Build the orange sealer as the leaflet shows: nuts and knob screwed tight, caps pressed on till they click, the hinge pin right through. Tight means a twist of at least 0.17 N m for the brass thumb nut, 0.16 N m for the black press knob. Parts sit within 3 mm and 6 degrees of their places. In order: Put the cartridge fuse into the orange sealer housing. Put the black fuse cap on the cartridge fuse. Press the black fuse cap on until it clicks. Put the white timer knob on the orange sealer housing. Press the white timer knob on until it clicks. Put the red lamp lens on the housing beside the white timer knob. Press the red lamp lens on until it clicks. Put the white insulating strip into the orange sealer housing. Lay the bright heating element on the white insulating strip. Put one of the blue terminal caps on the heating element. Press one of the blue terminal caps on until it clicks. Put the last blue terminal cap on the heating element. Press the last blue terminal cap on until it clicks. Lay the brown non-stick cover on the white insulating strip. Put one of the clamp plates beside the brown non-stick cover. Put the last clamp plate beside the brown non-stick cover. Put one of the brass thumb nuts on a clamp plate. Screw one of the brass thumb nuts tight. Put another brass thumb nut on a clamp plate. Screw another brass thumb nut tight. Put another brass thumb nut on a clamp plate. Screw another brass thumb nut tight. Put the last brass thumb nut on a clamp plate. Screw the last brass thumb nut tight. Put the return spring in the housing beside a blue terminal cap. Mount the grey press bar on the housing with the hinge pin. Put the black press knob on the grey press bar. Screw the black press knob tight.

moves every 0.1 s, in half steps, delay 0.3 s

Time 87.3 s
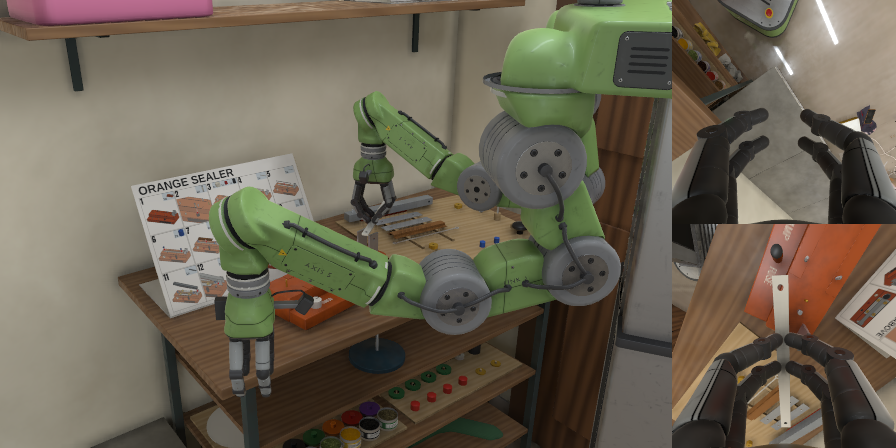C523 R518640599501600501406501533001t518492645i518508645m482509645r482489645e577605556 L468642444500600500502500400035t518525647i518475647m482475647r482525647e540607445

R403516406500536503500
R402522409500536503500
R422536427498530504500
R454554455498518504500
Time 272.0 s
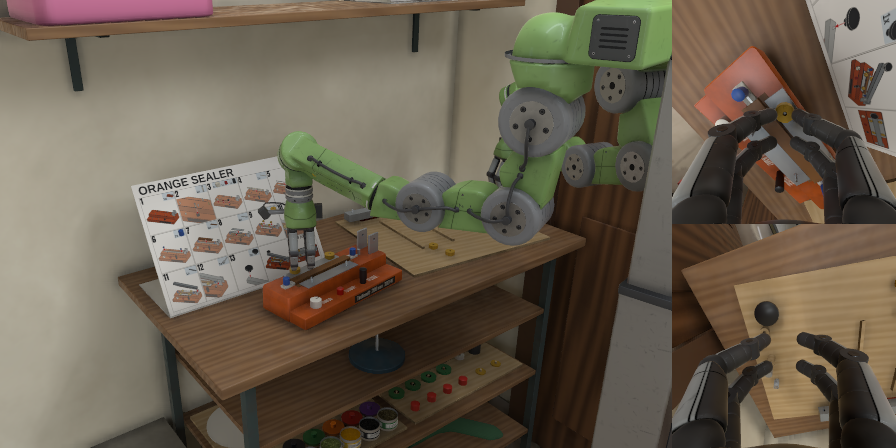C523 R617644659500600500407500464028t518478646i518522646m482522647r482478647e643606591 L479654569500600500477500597015t519516646i518484647m482484647r482515647e542603526

L489498506500384500500
L490498503500384500500
L487498500500384503500
L488498497500384500500
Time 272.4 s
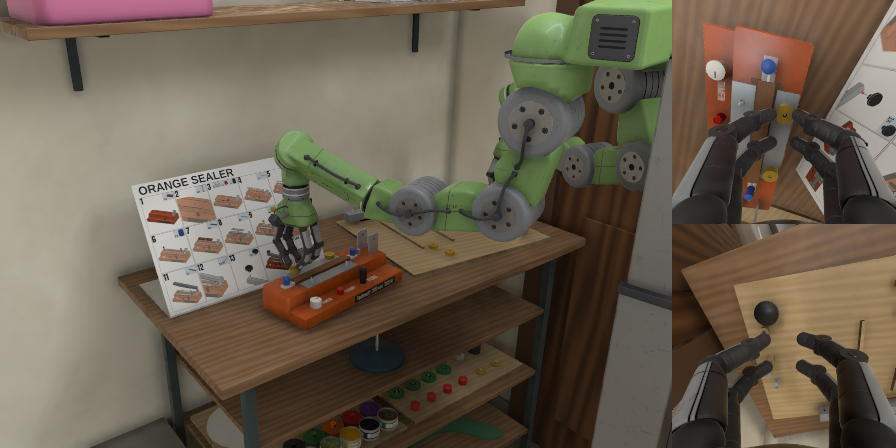C523 R617644659500600500407500464028t518478646i518522646m482522647r482478647e643606591 L477654571501600500412501547015t519516646i518484647m482484647r482515647e540606528

L488498494500384500500
L488500492500384500500
L490500487500384500500
L493498488500384500500
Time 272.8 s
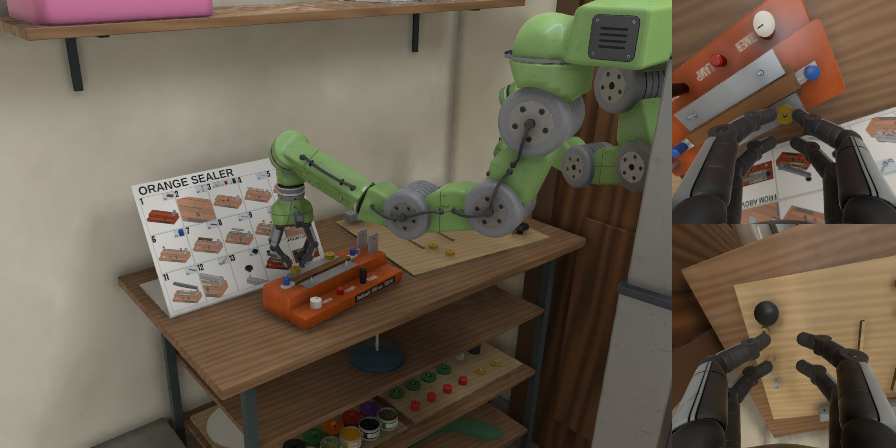C523 R617644659500600500407500464028t518478646i518522646m482522647r482478647e643606591 L474654571500600500406500466015t519516646i518484647m482484647r482515647e537608529

L496498485500384500500
L499498486500384500500
L502500483500384500500
L503498485498384501500
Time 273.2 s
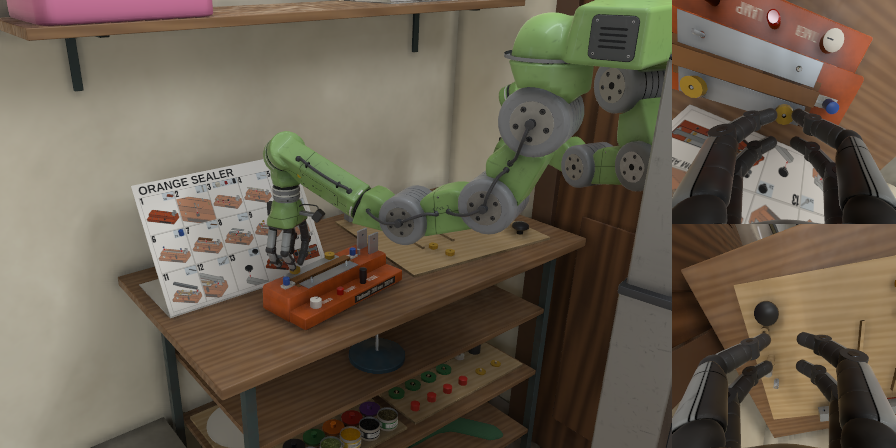C523 R617644659500600500407500464028t518478646i518522646m482522647r482478647e643606591 L472654569500600500462500407015t519516646i518484647m482484647r482515647e535611529

L506498485498384501500
L510498487500384500500
L511498488500384500500
L514498492500384500500
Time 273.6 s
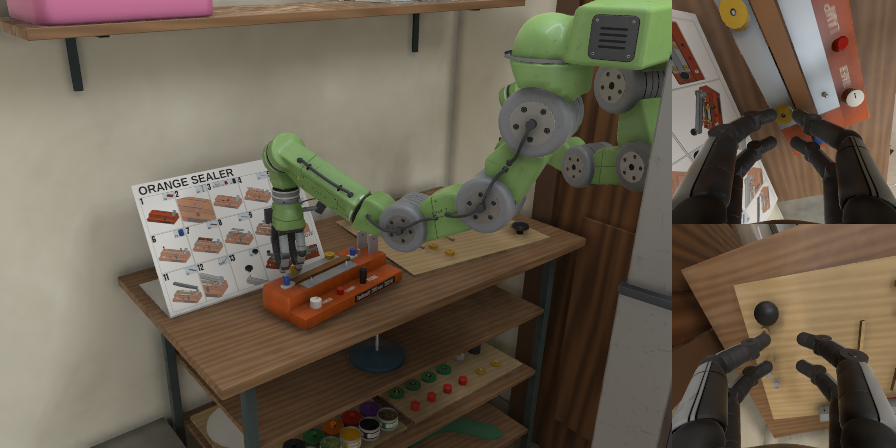C523 R617644659500600500407500464028t518478646i518522646m482522647r482478647e643606591 L472654566500600500543500410015t519516646i518484647m482484647r482515647e535614528

L516502495500384500500
L516504498500392500500
L509502498500430500500
hold
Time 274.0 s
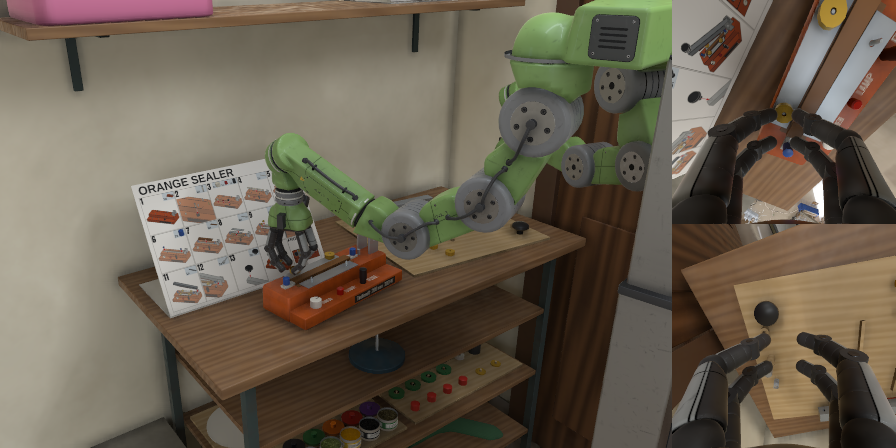C523 R617644659500600500407500464028t518478646i518522646m482522647r482478647e643606591 L474654564500600500596500472015t519516646i518484647m482484647r482515647e536617527

L503498498500496500500
hold
L502498499
hold
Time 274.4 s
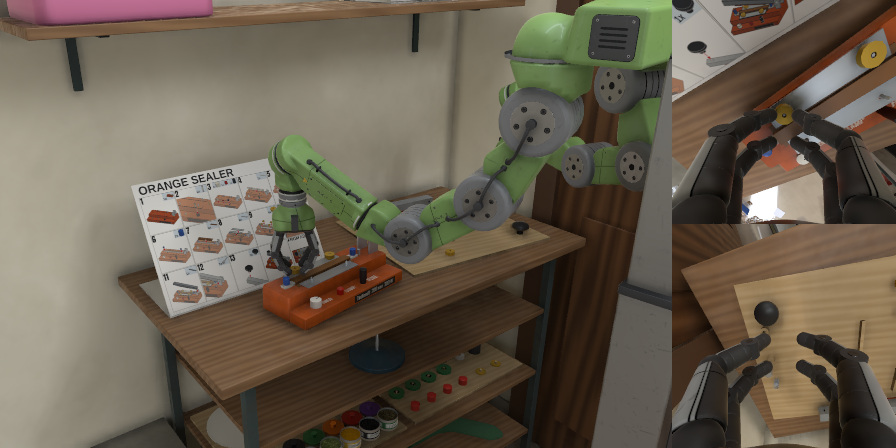C523 R617644659500600500407500464028t518478646i518522646m482522647r482478647e643606591 L475655564500600500599500513015t519516646i518484647m482484647r482515647e537620527

hold
L500504497500512500500t500498500i500502500m500502500r500499500
L499510498500530500500t500497499i500506498m500505498r500494498
L494510499500566500500t500499500i500501500m500502500r500499500
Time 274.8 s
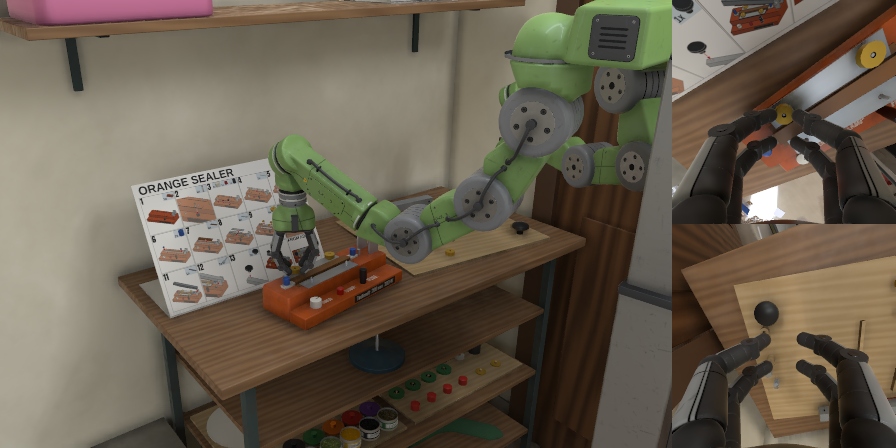C523 R617644659500600500407500464028t518478646i518522646m482522647r482478647e643606591 L475655564500600500599500513015t519516646i518484647m482484647r482515647e537620527

L490508500500600500500t500498499i500505498m500504499r500496498
L490506503500620500500t500495498i500509497m500506498r500493497
L489506506500624500500
L493506508499624498500
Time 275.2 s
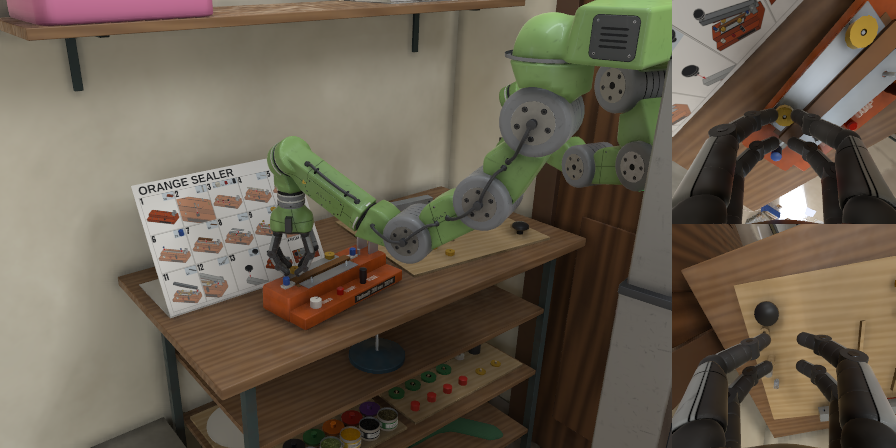C523 R617644659500600500407500464028t518478646i518522646m482522647r482478647e643606591 L474655564500600500598500480013t519514646i518485646m482487646r482513646e537619527

L495506509499626498500t500495499m500503499
L499506511500626500500i500509497m500503499r500497499
L502506512498624501500t500494498i500511496m500505498r500496498
L506506511498624501500
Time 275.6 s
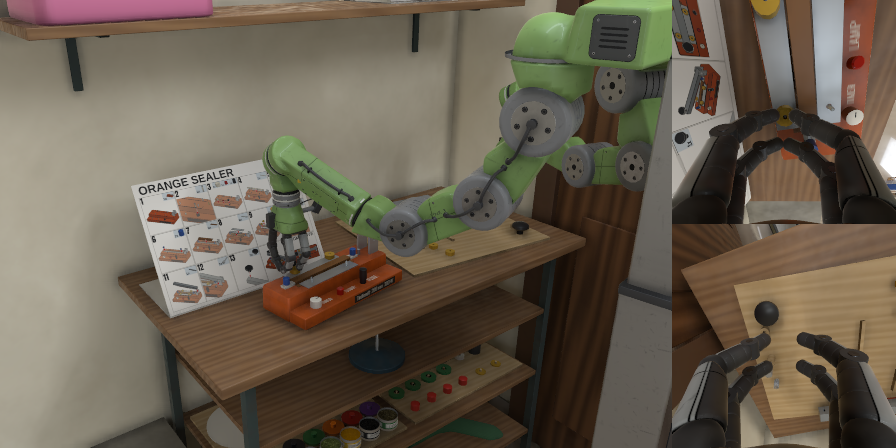C523 R617644659500600500407500464028t518478646i518522646m482522647r482478647e643606591 L472655566500600500548500412009t519512645i518487646m482492644r482507643e535616528

L507508509500626500500t499496499i500509497m500503499r500498500
L510508510500624500500t499497499i500508498m500501500r500499500
L513508507500624500500t499498499i500506498m500499500r500500501
L514508504500626500500t500499500i500505499m500498501r500501501
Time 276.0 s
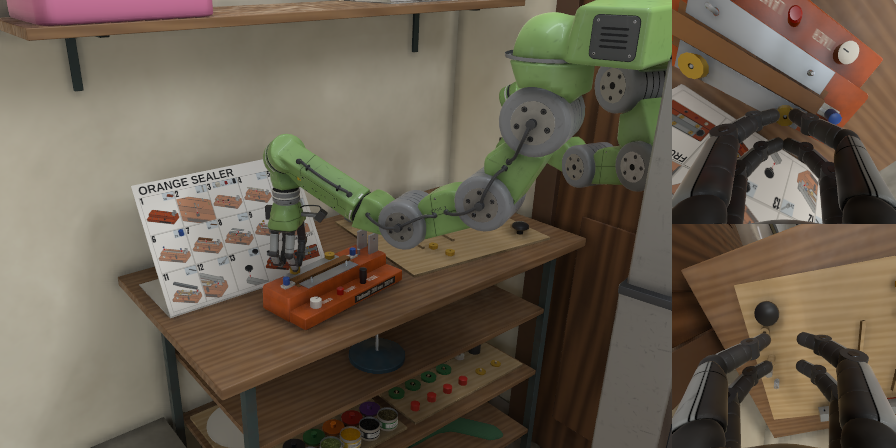C523 R617644659500600500407500464028t518478646i518522646m482522647r482478647e643606591 L472655569500600500462500408009t519512645i518487646m482493644r482506643e534613529

L514508502500626500500t500499500i500503499m500497501r500503501
L514508499500626500500
L518508496500624500500t500500501i500503500m500498501r500503501
L517508492500624500500t500501501i500502500m500498501
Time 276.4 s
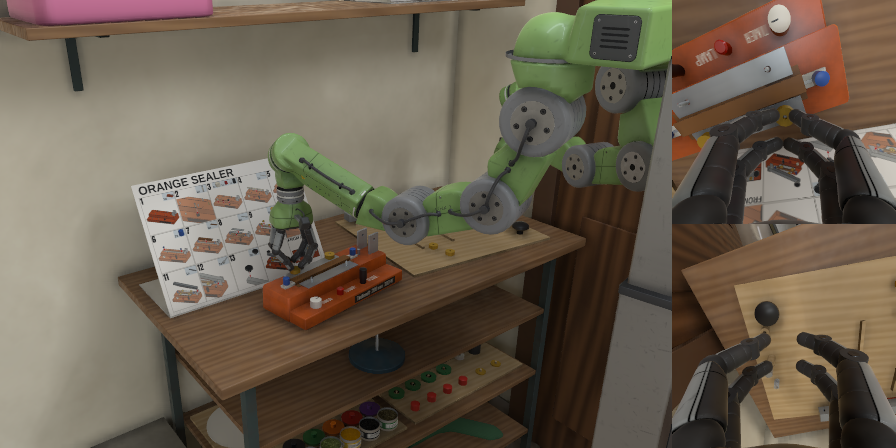C523 R617644659500600500407500464028t518478646i518522646m482522647r482478647e643606591 L474655571500600500404500471009t519512645i518487646m482492645r482507644e536611530

L515508490502626499500
L513508487502626499500m500498500r500502500
L510508484500624497500t499502500i500501500
L508508484499624498500m500498500
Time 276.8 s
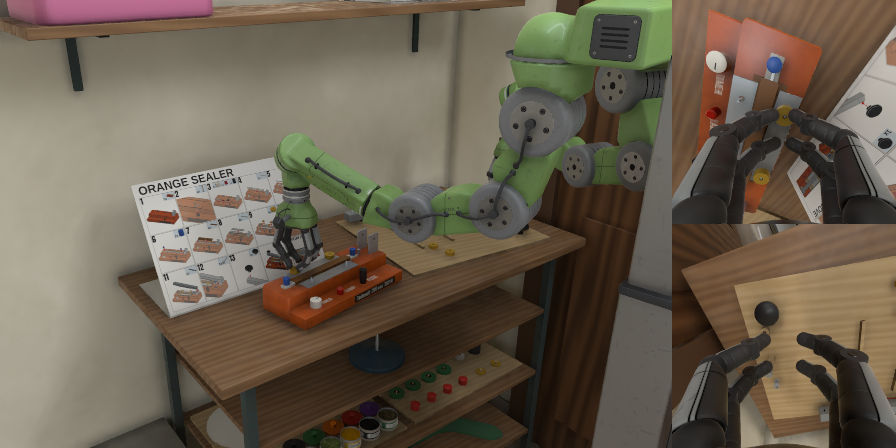C523 R617644659500600500407500464028t518478646i518522646m482522647r482478647e643606591 L477655571499600499417500556009t519512646i518487646m482489646r482510645e539610529

L505508483499626498500
L502506483502626499500t500499500i500505499m500504499r500496499
L499506483500626497500t500495499i500510497m500509497r500491497
L496506485499624498500t500493498i500513496m500511496r500489496
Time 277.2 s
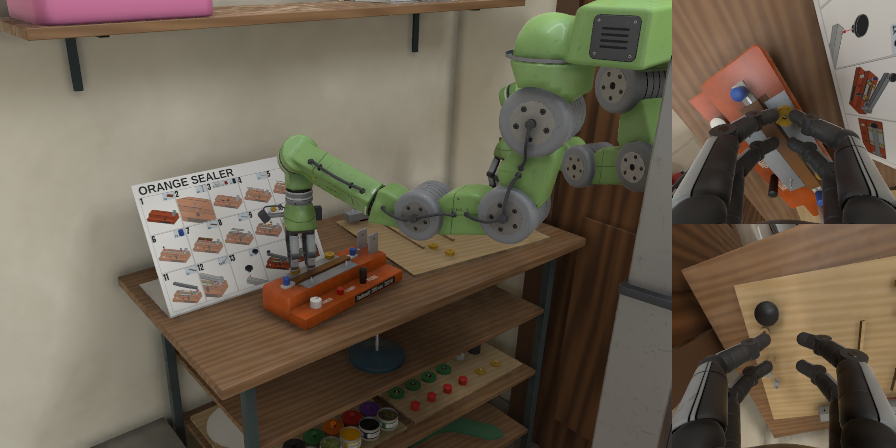C523 R617644659500600500407500464028t518478646i518522646m482522647r482478647e643606591 L478655568499600500490500600009t518512645i518487646m482487646r482512645e541607526

L496508488499616498500i500512496r500492497
L497508492499576498500t500496498i500509497m500502499r500498499e498484497
L501508494500532497500t500498499i500506497m500499500r500501500e499490498
Lt500499500i500505499m500498501r500502501e500498500
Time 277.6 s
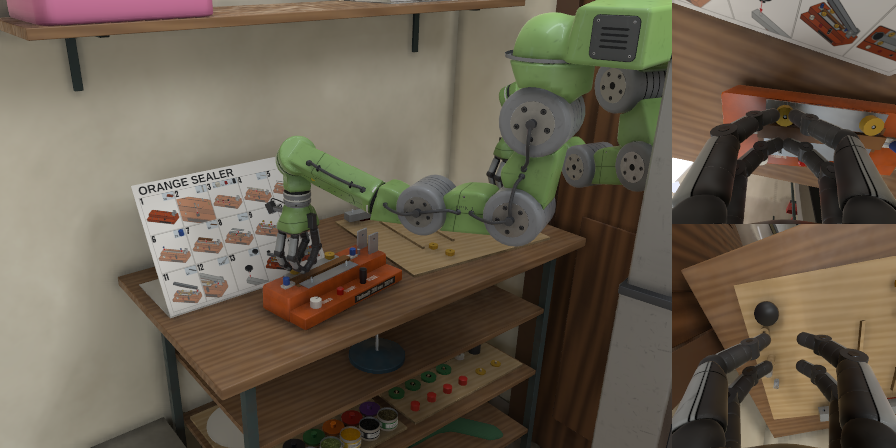C523 R617644659500600500407500464028t518478646i518522646m482522647r482478647e643606591 L477655565499600500571501571009t518512646i518487646m482493644r482506644e542604525

Lt500499500i500503499m500497501r500503501
L506506498499492498500r500503501
L510498503499454498500t500501500i500501499m500497501r500504501
L512490506499412498500t500502501i500499501m500495502r500505502
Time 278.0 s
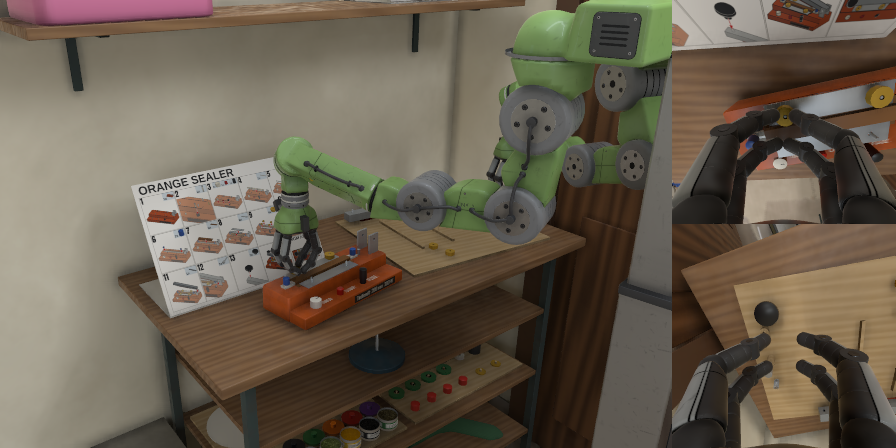C523 R617644659500600500407500464028t518478646i518522646m482522647r482478647e643606591 L477655565499600501585500552009t519512645i518487646m482492644r482507644e542602524

L512490508499388498500t500503501i500498501m500495502r500506502
L510492513500384500500t500503501i500498500m500496501
L506496513500384500500i500498500
L503498513500384500500
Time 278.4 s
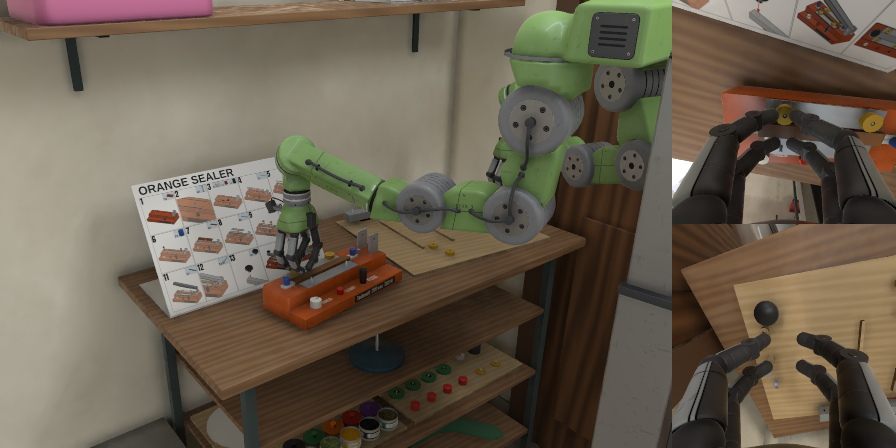C523 R616644659500600500407500464028t518478646i518522646m482522647r482478647e643606591 L478654566500600500557500582011t519513646i518486646m482488646r482512646e542603524

L497500512500382500500m500499500r500501500
L496500511500382500500
L493498511500384500500
L492498509500384500500
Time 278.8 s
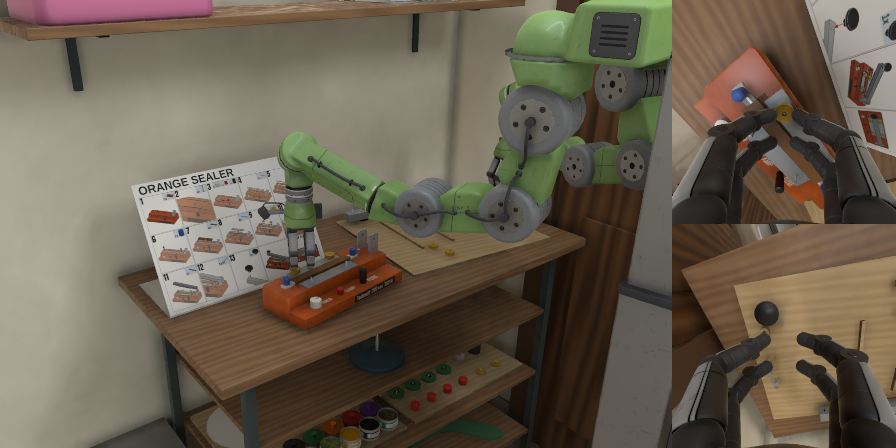C523 R617644659500600500407500464028t518478646i518522646m482522647r482478647e643605590 L479654569500600500477500597015t519516647i518485646m482485647r482515647e542606526

L489500506500384500500
L490498503500384500500
L487498500500384500500
L488498497500384500500
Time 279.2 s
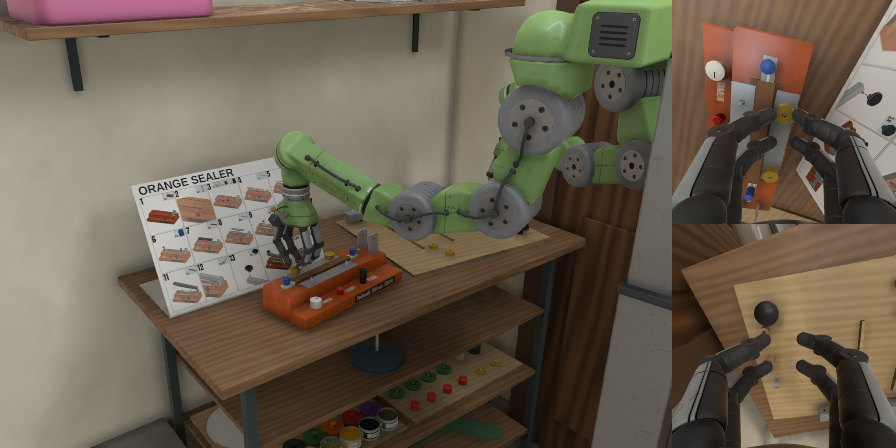C523 R617644659500600500407500464028t518478646i518522646m482522647r482478647e643605590 L477654571500600500412500547015t519516647i518484647m482484647r482516647e539608528

L488500494500384500500
L488498492500384500500
L490498487500382500500
L492498486500384500500
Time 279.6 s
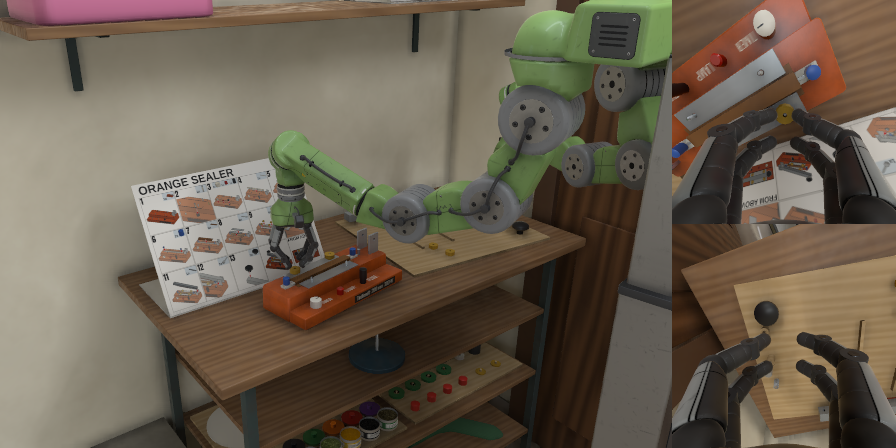C523 R617644659500600500407500464028t518478646i518522646m482522647r482478647e643606590 L474654571500600500406500467015t519516647i518484647m482484647r482516647e536610530

L496498485498384501500
L499498486498384501500
L502498486500384500500
L503498485501384502500
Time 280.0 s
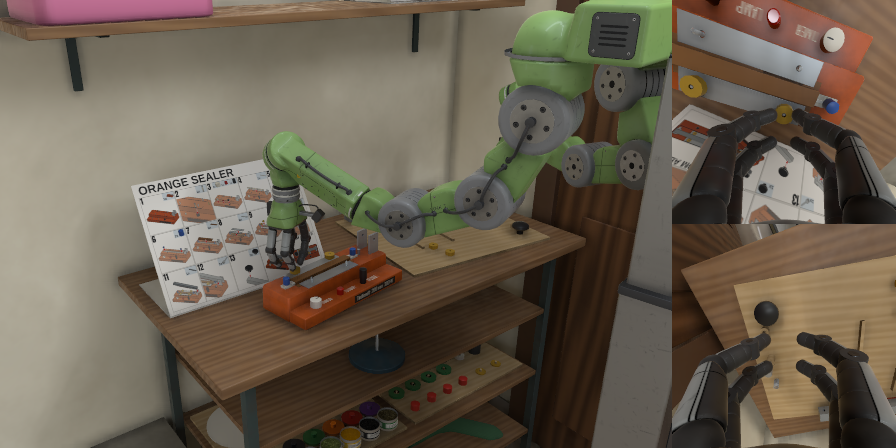C523 R617644659500600500407500464028t518478646i518522646m482522647r482478647e643605590 L472654569500600500462500408015t519516647i518484647m482484647r482516647e534612529

L508500484500384500500
L512500486500384500500
L511498488500384500500
L514498492500384500500
